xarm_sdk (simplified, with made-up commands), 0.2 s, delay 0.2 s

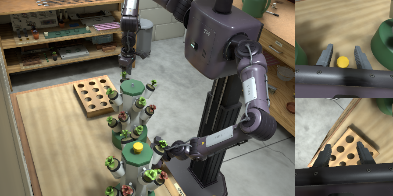R 357 -251 221, 1 0 -100, 74 68 1, 55. L 501 165 87, 68 -53 -50, -61 -79 0, 46. Base. Camera 951 952 1138, -41 -67 -62, -88 46 8
right.set_servo_cartesian([357.0, -251.0, 221.0, 179.6, 0.0, 132.6])
right.set_gripper_position(429)
left.set_servo_cartesian([500.7, 165.1, 86.6, 179.9, -60.1, -37.8])
left.set_gripper_position(357)
base.move(0.0, 0.0, 0.0)

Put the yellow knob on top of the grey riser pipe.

right.set_servo_cartesian([357.5, -251.0, 220.8, 179.6, 0.0, 132.6])
left.set_servo_cartesian([499.6, 163.7, 45.2, 179.9, -60.2, -37.8])
base.move(0.0, 0.1, 0.0)
